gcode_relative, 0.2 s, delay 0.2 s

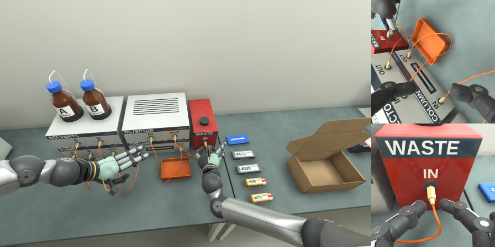R 598 -154 77, 92 -11 -38, -7 -99 12, 16, tips 0 -18 144, 23 90 139, 0 15 146, -23 84 142. L 459 164 182, 33 -59 -73, -37 63 -68, 40, tips 0 30 129, 23 -102 129, 0 -28 130, -23 -98 133. Base. Camera 132 -6 798, 66 -6 -75, -10 -100 0

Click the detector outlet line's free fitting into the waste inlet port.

T1 G91 G1 X0.0 Y0.0 Z0.0 A0.0 B0.0 C0.0 S14.5
T1 M100 (index) 0.0 2.4 -1.1
T1 M100 (middle) 0.0 -2.8 -0.3
T1 M100 (ring) 0.0 2.4 -2.6
T2 G91 G1 X0.0 Y0.0 Z0.0 A0.0 B0.0 C0.0 S39.9
